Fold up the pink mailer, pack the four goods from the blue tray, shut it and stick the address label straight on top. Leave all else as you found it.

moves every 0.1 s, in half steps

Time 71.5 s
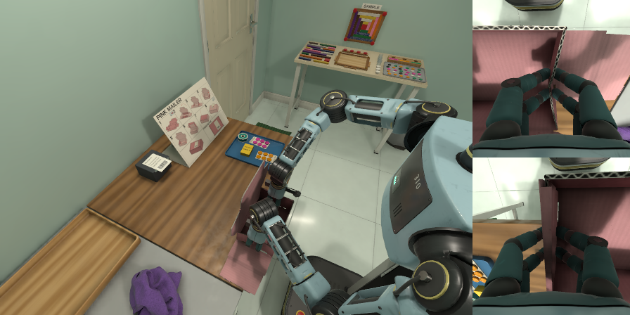C547 R543711389506599512455513411002t518493629i519512626m481512626r481493629e589617425 L520708340498600501455500411000t518506630i519493628m481493629r481507629e561663275

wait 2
Rt500515491i500480489m500484493r500527481
Rt500505497i500493497m500495498r500510495
Rt500499500i500501500m500501500r500499500
Rt500497500i500503500m500503500r500497500
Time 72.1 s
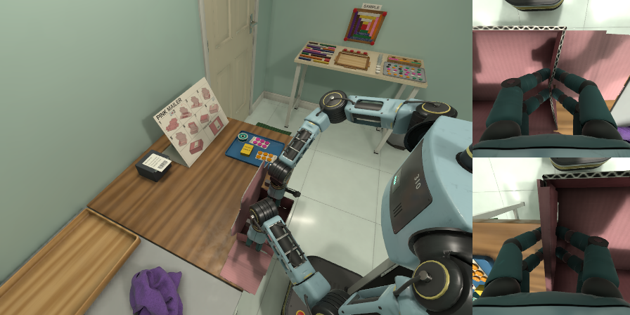C547 R543711389507599512455514412005t518491629i519512626m481513626r481492630e589617425 L520708340498600501455500411000t518506630i519493628m481493629r481507629e561663275

Rt500496500i500505501m500505501r500496500
Rt500485501i500515503m500515503r500484500
Rt500485501i500517504m500516504r500484500
Rt500490501i500510503m500510503r500489500
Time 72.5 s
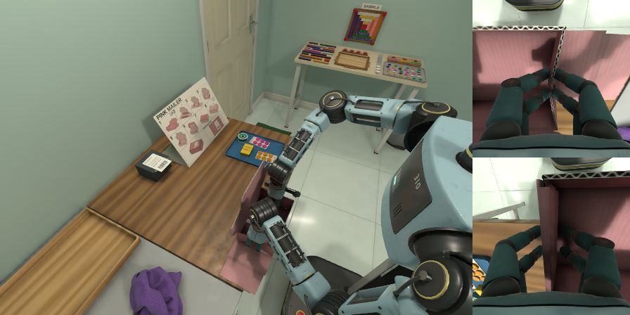C547 R543712389507599513456514412030t518478630i519525629m481525629r481479630e589617425 L520708340498600501455500411000t518506630i519493628m481493629r481507629e561663275

Ri500501502m500501502r500495501
Rt500499501i500497501m500497501
Ri500497501
hold
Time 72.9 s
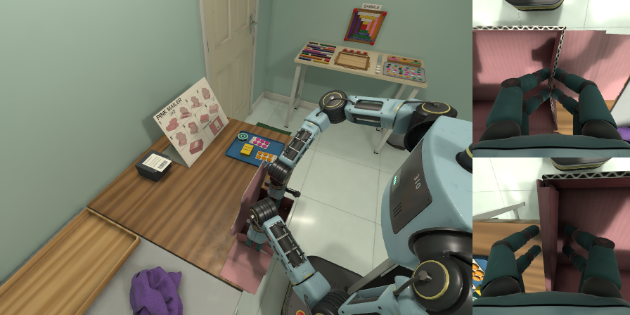C547 R543712389507599513456514412035t518475631i519526631m481525631r481474631e589617425 L520708340498600501455500411000t518506630i519493628m481493629r481507629e561663275

R503492499497500501500
R502456501485500508500
R503418503470500515500
R503404503455500523500e580456575
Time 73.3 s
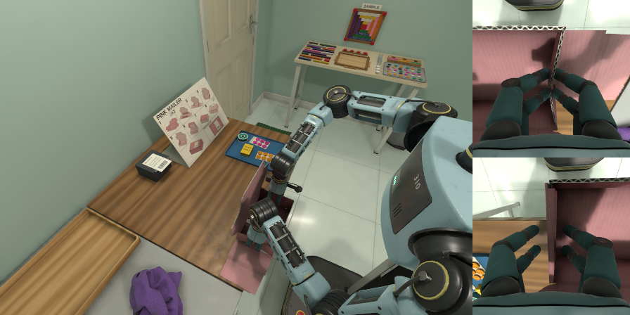C547 R543704389502600503455504411034t518475631i519525631m481525631r481474631e592615429 L519708340498600501455500411000t518506630i519493628m481493629r481507629e561663275

R502416501447500527500
R499440496442500529500
R498460493439500530500
R498472493439500530500
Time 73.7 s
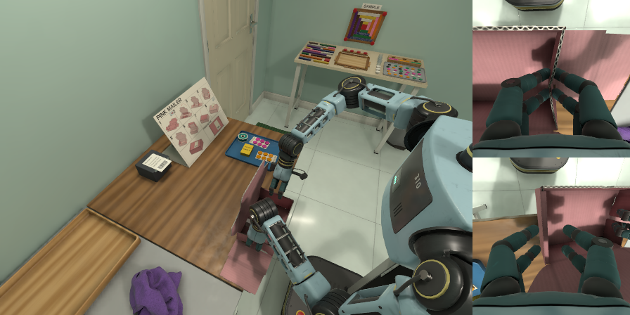C547 R543694387487595471458468415034t518475631i519525631m481525631r481474631e608611440 L520708340498600501455500411000t518506630i519493628m481493629r481507629e561662275

R497478495439500530500
R497480495441500531500
R496484494441502531500
R496498494441502531500
